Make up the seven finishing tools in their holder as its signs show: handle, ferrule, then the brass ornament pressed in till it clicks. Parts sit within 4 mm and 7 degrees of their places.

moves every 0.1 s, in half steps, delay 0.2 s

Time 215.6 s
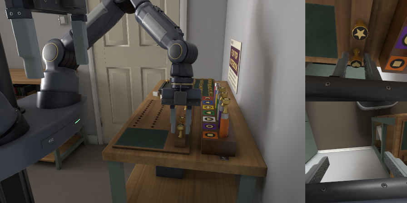C518 R464512337500600500521500598110e386440338 L517571396495597477598500479023e478469459

L498494500
L500470502500498500500
L506444507500494500500
L518432517500474500500
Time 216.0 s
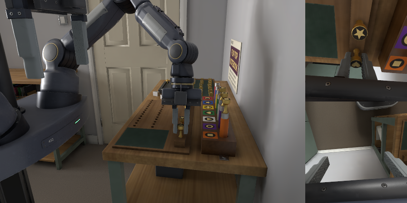C518 R464512337500600500521500598110e386440338 L518571396495597477598500479019e478469459

L531436528500456500500
L540444534500446500500
L545450537500442500500
L545456539500442500500
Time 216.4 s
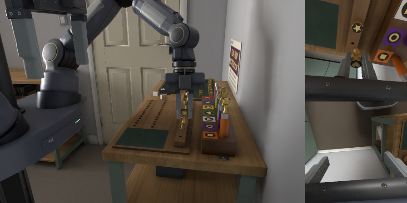C518 R464512337500600500521500598110e386440338 L520561399498597476600500492019e473463461

L546458541500442500500
L546462541500444500500
L548464543500442500500
L549468545500442498500
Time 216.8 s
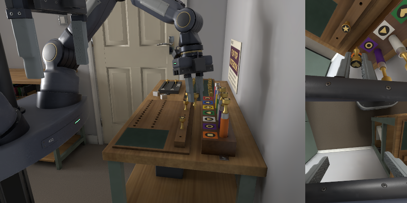C518 R464512337500600500521500598110e386440338 L531549408509597478592500538019e469458462

L549470545500442498500
L549472547500442500500
L549476547500444500500
L551484548500442500500
